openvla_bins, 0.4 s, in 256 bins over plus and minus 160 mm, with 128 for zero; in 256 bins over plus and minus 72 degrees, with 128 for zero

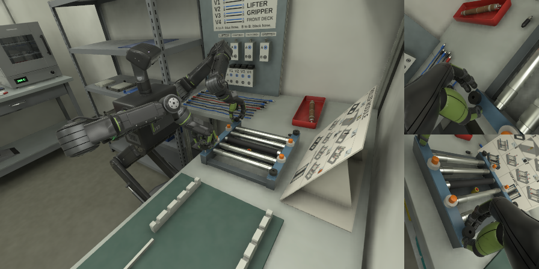R 12 43 820, 11 85 52, 99 -11 -3, 18, tips 15 29 124, 23 61 125, 6 62 125, -10 43 56, -22 42 51. L 171 -81 1002, 11 84 53, -82 37 -43, 34, tips 15 -22 124, 24 -71 126, 6 -71 125, -10 -40 66, -21 -39 59. Base. Camera 552, -11 -84 -52

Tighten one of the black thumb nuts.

129 128 126 128 128 128 9 128 128 128 128 128 128 128 128 128 128 128 128 128 128 128 128 128 128 128 128 128 90 128 128 128 128 128 128 128 128 128 128 128 128 128 128 128 128 128 128
